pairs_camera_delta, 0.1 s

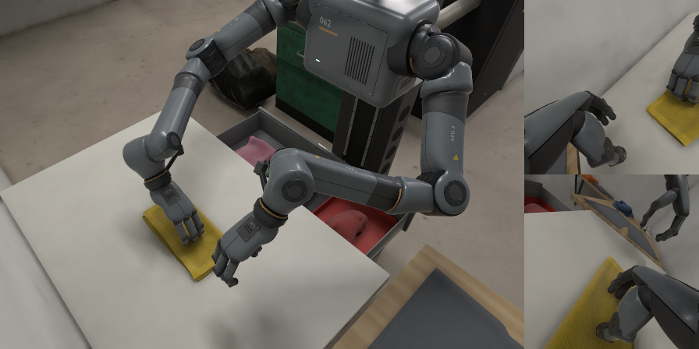R -192 131 971, 1 68 74, 66 55 -52, 57, tips 17 10 124, 27 83 124, 6 83 124, -16 83 121. L -45 175 770, -1 67 74, 82 -42 38, 50, tips 17 -13 124, 27 -80 125, 6 -80 125, -16 -80 121. Base. Camera 953, 0 -67 -74

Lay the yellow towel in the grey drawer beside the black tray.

R: position x=+0 y=+2 z=+2 grip=+1 thumb thumb_x=+0 thumb_y=+0 thumb_z=+0 index index_x=+0 index_y=-1 index_z=+0 middle middle_x=+0 middle_y=+0 middle_z=+0 ring ring_x=+0 ring_y=+0 ring_z=+0 | L: position x=+0 y=+0 z=+0 grip=+1 thumb thumb_x=+0 thumb_y=+0 thumb_z=+0 index index_x=+0 index_y=+0 index_z=+0 middle middle_x=+0 middle_y=+0 middle_z=+0 ring ring_x=+0 ring_y=+0 ring_z=+0 | base forward=+0 left=+0 turn_left=+0.0
